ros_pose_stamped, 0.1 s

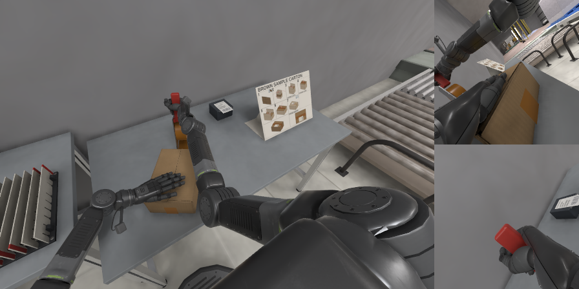R 740 -199 281, 81 59 -4, 58 -81 -6, 0, tips 27 51 114, 21 43 91, 6 33 76, -9 27 74, -20 27 73. L 445 -45 47, 0 -45 -89, 1 89 -45, 30, tips 55 -104 74, 27 -144 97, 5 -154 102, -18 -145 97, -40 -123 85. Base. Head -32 46. Camera 63 -43 701, 58 -37 -72, -53 -85 0
right_pose: {position: {x: 0.7404, y: -0.1988, z: 0.2809}, orientation: {x: -0.692, y: -0.202, z: -0.653, w: 0.232}}
right_gripper: {position: 0.0000}
right_thumb: {thumb_x: 0.0268, thumb_y: 0.0510, thumb_z: 0.1141}
right_index: {index_x: 0.0207, index_y: 0.0435, index_z: 0.0915}
right_middle: {middle_x: 0.0057, middle_y: 0.0325, middle_z: 0.0762}
right_ring: {ring_x: -0.0085, ring_y: 0.0267, ring_z: 0.0735}
right_little: {little_x: -0.0202, little_y: 0.0269, little_z: 0.0726}
left_pose: {position: {x: 0.4452, y: -0.0446, z: 0.0465}, orientation: {x: -0.003, y: -0.972, z: 0.234, w: 0.001}}
left_gripper: {position: 0.0295}
left_thumb: {thumb_x: 0.0549, thumb_y: -0.1041, thumb_z: 0.0740}
left_index: {index_x: 0.0269, index_y: -0.1437, index_z: 0.0968}
left_middle: {middle_x: 0.0046, middle_y: -0.1536, middle_z: 0.1018}
left_ring: {ring_x: -0.0176, ring_y: -0.1449, ring_z: 0.0973}
left_little: {little_x: -0.0400, little_y: -0.1232, little_z: 0.0852}
base: {forward: 0.0000, left: 0.0000, turn_left: 0.000}
head: {pan: -0.560, tilt: 0.803}

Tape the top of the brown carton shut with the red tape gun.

right_pose: {position: {x: 0.7405, y: -0.1980, z: 0.2809}, orientation: {x: -0.701, y: -0.195, z: -0.643, w: 0.239}}
right_thumb: {thumb_x: 0.0305, thumb_y: 0.0661, thumb_z: 0.1060}
right_index: {index_x: 0.0198, index_y: 0.0369, index_z: 0.0849}
right_middle: {middle_x: 0.0060, middle_y: 0.0318, middle_z: 0.0715}
right_ring: {ring_x: -0.0082, ring_y: 0.0264, ring_z: 0.0709}
right_little: {little_x: -0.0193, little_y: 0.0245, little_z: 0.0651}
left_pose: {position: {x: 0.4437, y: -0.0419, z: 0.0391}, orientation: {x: -0.003, y: -0.975, z: 0.221, w: 0.002}}
left_gripper: {position: 0.0269}
left_thumb: {thumb_x: 0.0549, thumb_y: -0.1036, thumb_z: 0.0750}
left_index: {index_x: 0.0269, index_y: -0.1417, index_z: 0.0993}
left_middle: {middle_x: 0.0043, middle_y: -0.1496, middle_z: 0.1063}
left_ring: {ring_x: -0.0177, ring_y: -0.1420, ring_z: 0.1009}
left_little: {little_x: -0.0392, little_y: -0.1230, little_z: 0.0850}
base: {forward: 0.0000, left: 0.0001, turn_left: 0.000}
head: {pan: -0.558, tilt: 0.803}
